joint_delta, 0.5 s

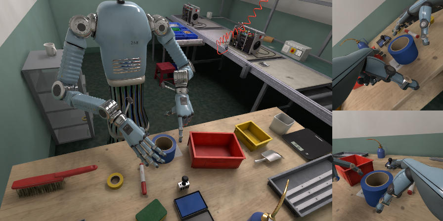R joints 16 28 -33 104 31 -37 50, 502 21 973, -8 67 -74, 98 17 4, 108, tips 16 26 128, 26 178 116, 6 196 114, -18 202 93, -42 177 76. L joints 5 38 -17 127 24 -73 29, 436 170 975, -12 -5 -99, -98 18 11, 84, tips 68 -22 116, 27 -183 112, 6 -63 69, -9 -58 64, -21 -58 56. Torso joints 535. Camera 1003 -168 1596, -70 33 -63, 36 93 8

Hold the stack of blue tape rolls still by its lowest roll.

R503484491469493520493500t500501500i500499500m500500501r500499501l500500501 L496484483446479553486499t500502500i500500500m500500501r500500499l501500501
